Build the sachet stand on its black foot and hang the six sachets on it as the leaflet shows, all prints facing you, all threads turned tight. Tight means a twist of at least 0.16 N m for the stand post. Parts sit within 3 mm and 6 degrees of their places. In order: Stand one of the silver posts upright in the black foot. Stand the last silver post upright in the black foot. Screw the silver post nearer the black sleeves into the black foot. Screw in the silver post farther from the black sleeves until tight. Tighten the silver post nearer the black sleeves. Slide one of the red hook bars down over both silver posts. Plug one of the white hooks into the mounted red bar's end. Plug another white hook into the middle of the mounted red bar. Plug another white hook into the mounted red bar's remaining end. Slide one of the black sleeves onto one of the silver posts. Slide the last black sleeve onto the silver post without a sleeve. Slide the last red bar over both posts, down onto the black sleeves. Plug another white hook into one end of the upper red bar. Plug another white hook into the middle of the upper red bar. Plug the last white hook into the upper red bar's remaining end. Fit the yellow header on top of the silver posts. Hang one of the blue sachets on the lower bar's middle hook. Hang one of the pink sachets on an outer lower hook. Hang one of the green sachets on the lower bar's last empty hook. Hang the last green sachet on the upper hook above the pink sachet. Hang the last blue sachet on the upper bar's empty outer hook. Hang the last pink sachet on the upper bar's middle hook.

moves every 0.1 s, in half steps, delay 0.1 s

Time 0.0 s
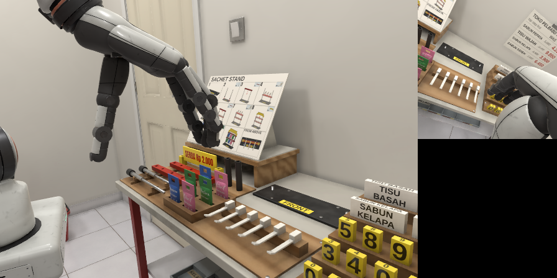C513 R476528362500600499593501538136t521485675i530648677m506649678r482650673l460647646e367450407

hold
B500496502
B502487507
B504475513
B506462520
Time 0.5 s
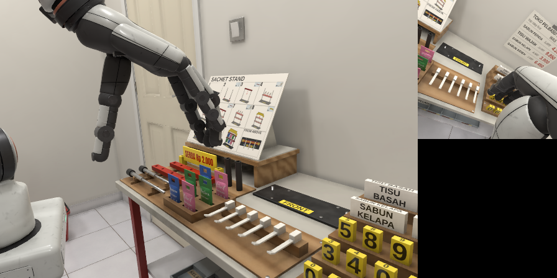C513 R478527361500600499592500539136t521484675i530648677m506649678r482650673l460647646e368450405

B507452525
B509444530
B510440532
B511437534
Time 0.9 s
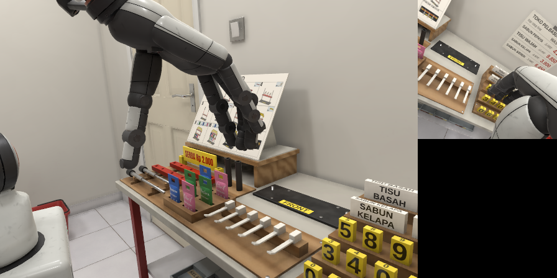C513 R492528351500600499589500546136t521484675i530648677m506649678r482650673l460647646e377450388

B511437534
B510442531
B508448528
B506457523
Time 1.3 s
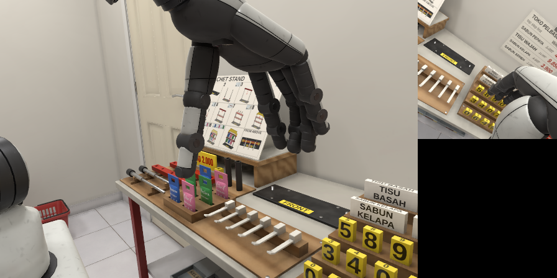C513 R510528341500600499584501555136t521484675i530648677m506649678r482650673l460647646e392450367

B505467518
B503479511
hold
hold
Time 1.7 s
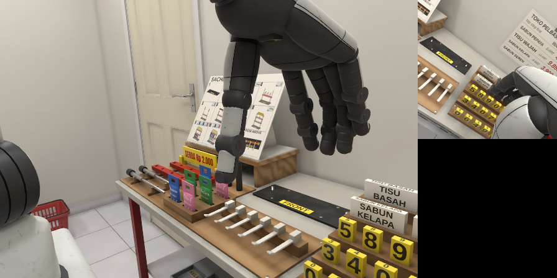C513 R519528337499600500581501558136t521484675i530648677m506649678r482650673l460647646e402450356

hold
hold
R500500500
R500496500
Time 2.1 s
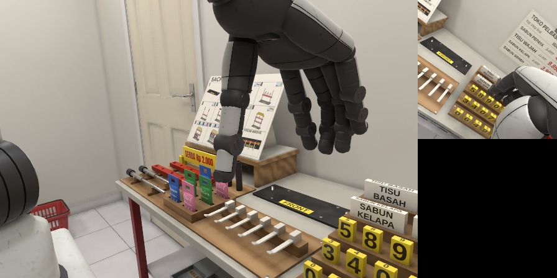C513 R518528337500600499581501558136t521484675i530648677m506649678r482650673l460647646e401450355

R500486500e500486500
R500472500e500470500
R500460500e500460500
R500450500e500458500
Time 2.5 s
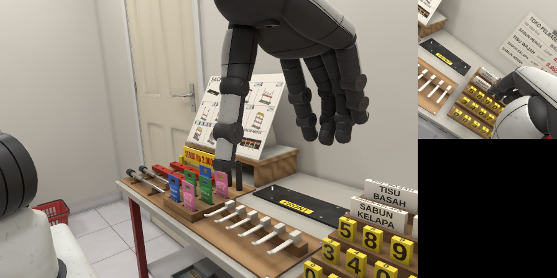C513 R518523337500600499581500558136t521484675i530648677m506649678r482650673l460647646e401447355

R500448500e500458500
R500450500e500458500
R498456500e500458500
R498458500e500458500
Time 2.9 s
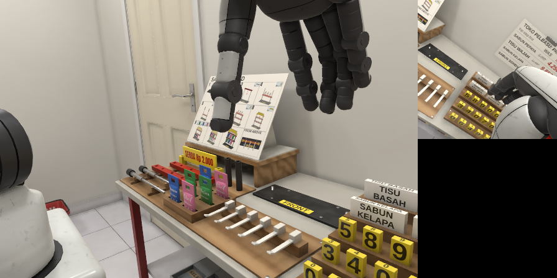C513 R518512337500600499581500558136t521484675i530648677m506649678r482650673l460647646e401438356

R500458500e500458500
R500460500e500458500
R500460500e500458500
R500458500e500458500
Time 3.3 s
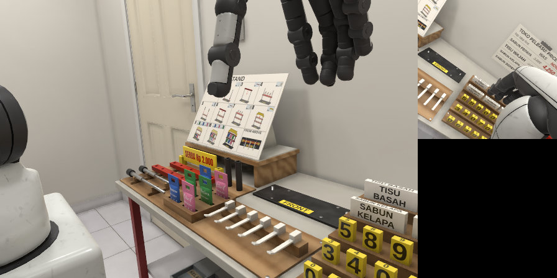C513 R518504337500600499581500558136t521484675i530648677m506649678r482650673l460647646e401429356

R500458500e500458500
R500460502e500458500
R500460502e500458500
R500464500e502458500
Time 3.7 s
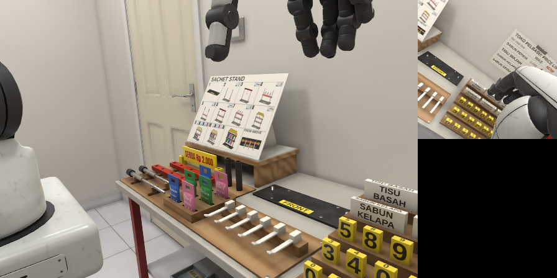C513 R518495337500600499581500558136t521484675i530648677m506649678r482650673l460647646e401420356

R500474500e502462500
hold
R500498500
hold
